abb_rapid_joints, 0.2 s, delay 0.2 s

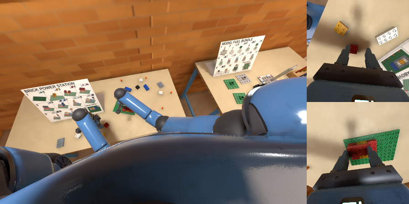R joints -42 22 78 0 -100 65, 442 115 805, 0 0 -100, 38 92 0, 57. L joints 24 -8 116 0 -108 -83, 356 341 806, 0 0 -100, 86 52 0, 47. Torso joints 667. Base. Camera 91 -13 1571, 42 -9 -90, -22 -98 0
T_ROB_R: MoveAbsJ [-42.3,22.2,78.0,0.0,-100.3,64.9], vmax, fine, tool0;
T_ROB_R: g_MoveTo 56.5;
T_ROB_L: MoveAbsJ [24.4,-7.5,115.7,0.1,-108.0,-83.1], vmax, fine, tool0;
T_ROB_L: g_MoveTo 46.5;
Set_torso [666.6];
Set_base [0.0,0.0,0.0];

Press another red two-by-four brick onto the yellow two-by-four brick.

T_ROB_R: MoveAbsJ [-42.3,22.1,77.9,0.0,-100.1,64.8], vmax, fine, tool0;
T_ROB_R: g_MoveTo 46.7;
Set_base [0.2,0.2,0.0];
